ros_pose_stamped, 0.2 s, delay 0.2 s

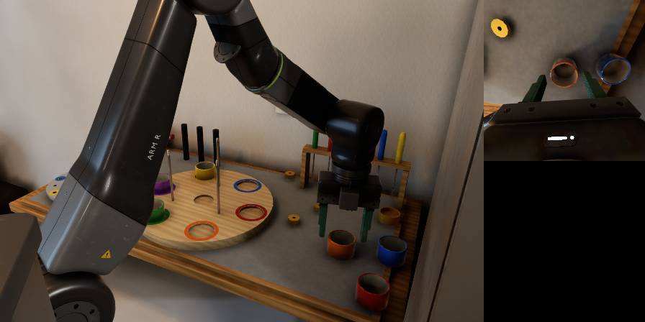R 227 -484 63, 0 0 -100, -43 -90 0, 68. Base. Camera -337 -146 511, 88 -21 -42, -23 -97 -1
pose: {position: {x: 0.2269, y: -0.4835, z: 0.0633}, orientation: {x: -0.975, y: 0.220, z: 0.001, w: 0.001}}
gripper: {position: 0.0682}
base: {forward: 0.0000, left: 0.0000, turn_left: 0.000}

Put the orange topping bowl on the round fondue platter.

pose: {position: {x: 0.2272, y: -0.4831, z: 0.0365}, orientation: {x: -0.975, y: 0.220, z: 0.001, w: 0.002}}
base: {forward: 0.0001, left: 0.0001, turn_left: 0.000}
